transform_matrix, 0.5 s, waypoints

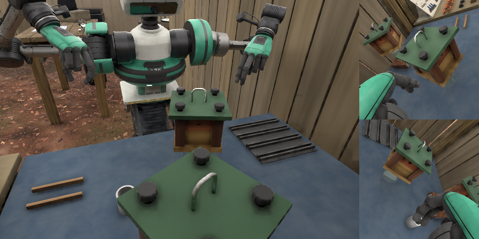R 358 -261 301, 11 -6 -99, 54 84 1, 40, tips 15 19 124, 24 74 125, 6 75 125, -10 40 66, -21 39 60. L 376 261 260, -3 -11 -99, -67 74 -6, 96, tips 15 12 123, 24 -106 124, 6 -107 126, -10 -40 66, -21 -39 59. Base. Camera 994 -168 513, -82 26 -51, 30 95 0
right matrix: -0.832 0.543 0.115 0.358 0.539 0.840 -0.064 -0.261 -0.131 0.009 -0.991 0.301; gripper: 0.040; thumb: 0.015 0.019 0.124; index: 0.024 0.074 0.125; middle: 0.006 0.075 0.125; ring: -0.010 0.040 0.066; little: -0.021 0.039 0.060
left matrix: -0.738 -0.674 -0.033 0.376 -0.668 0.736 -0.105 0.261 0.095 -0.055 -0.994 0.260; gripper: 0.096; thumb: 0.015 0.012 0.123; index: 0.024 -0.106 0.124; middle: 0.006 -0.107 0.126; ring: -0.010 -0.040 0.066; little: -0.021 -0.039 0.059
base: 0.000 0.000 0.000

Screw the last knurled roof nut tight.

right matrix: -0.831 0.544 0.113 0.354 0.539 0.839 -0.073 -0.282 -0.134 0.000 -0.991 0.295; thumb: 0.015 0.020 0.124; index: 0.024 0.075 0.125; ring: -0.010 0.041 0.065
left matrix: -0.832 -0.539 0.130 0.357 -0.534 0.842 0.068 0.277 -0.146 -0.013 -0.989 0.296; thumb: 0.015 0.013 0.123; index: 0.024 -0.105 0.125; ring: -0.010 -0.040 0.065
